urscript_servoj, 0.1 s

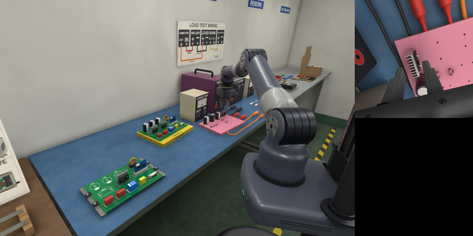R joints 74 71 33 0 76 53, 244 -628 84, 0 0 -100, -80 60 0, 31. Torso joints 493. Base. Camera 285 620 540, 19 -89 -41, -98 -21 1
servoj([1.2857, 1.2309, 0.5812, 0.0000, 1.3232, 0.9248])
rq_move(183)
set_torso([0.493])
set_base([0.000, 0.000, 0.0000])

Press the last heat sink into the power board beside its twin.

servoj([1.2819, 1.2265, 0.5931, 0.0001, 1.3155, 0.9288])
